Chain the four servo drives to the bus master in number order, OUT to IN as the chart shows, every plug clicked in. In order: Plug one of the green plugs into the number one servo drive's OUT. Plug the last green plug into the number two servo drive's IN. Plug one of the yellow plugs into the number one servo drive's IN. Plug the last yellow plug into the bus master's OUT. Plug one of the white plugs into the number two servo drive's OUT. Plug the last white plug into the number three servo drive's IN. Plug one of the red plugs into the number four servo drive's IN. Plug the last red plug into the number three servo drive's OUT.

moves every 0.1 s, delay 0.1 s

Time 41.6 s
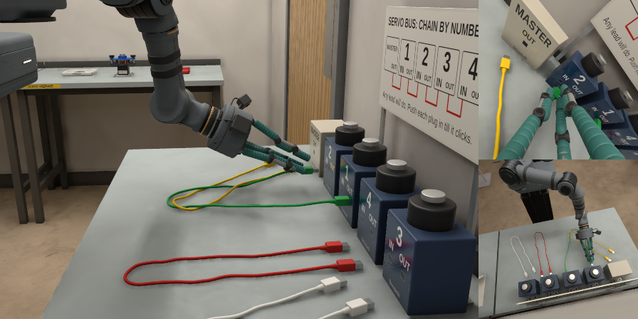C518 R530582503589545506545411502019e457494478

hold
hold
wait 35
R506500503
R511500505500499501500
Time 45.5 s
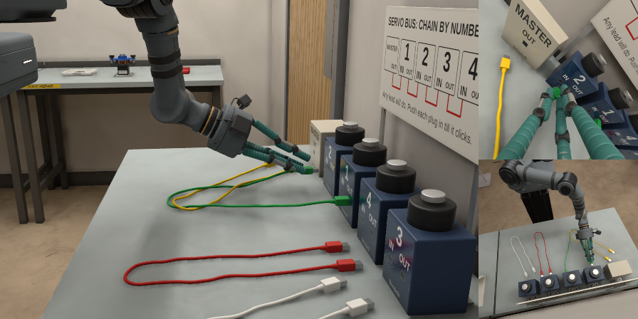C518 R531582503589545505545411502019e457494478

R512500504
R510499501
R508499500
R508500500
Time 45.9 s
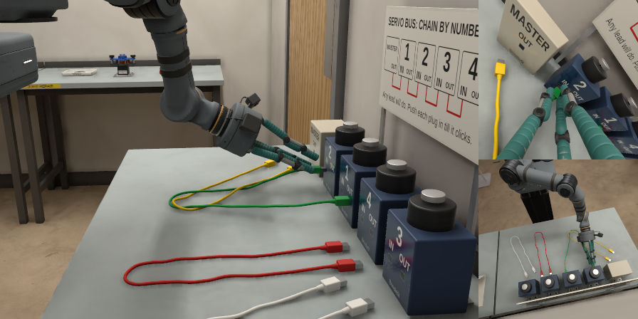C518 R536582504589546506546411503019e460494477

R510500501
R512500501
R513500501
R515500501
